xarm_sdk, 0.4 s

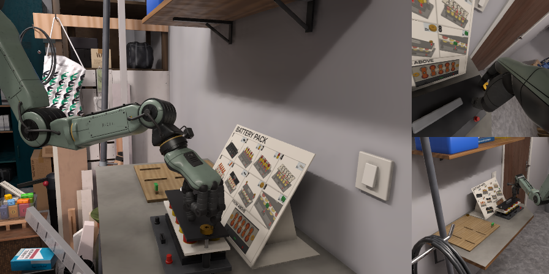R 187 -652 115, 0 0 -100, -16 -99 0, 23, tips 19 27 149, 20 85 150, 8 52 89, -13 48 79. Base. Camera -422 -1006 453, 85 49 -20, 50 -87 2
arm.set_servo_cartesian([186.7, -652.4, 115.1, -179.9, -0.1, -9.0])
arm.set_gripper_position(167)
arm.move_thumb(19.0, 26.8, 148.7)
arm.move_index(20.2, 84.9, 149.5)
arm.move_middle(8.2, 52.2, 89.5)
arm.move_ring(-13.4, 48.4, 79.3)
base.move(0.0, 0.0, 0.0)

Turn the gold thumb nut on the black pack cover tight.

arm.set_servo_cartesian([156.3, -663.1, 115.4, -180.0, 0.0, -9.3])
arm.set_gripper_position(185)
arm.move_thumb(19.1, 26.7, 148.7)
arm.move_index(18.1, 89.6, 150.2)
arm.move_middle(8.1, 52.3, 89.1)
arm.move_ring(-13.4, 48.4, 79.4)
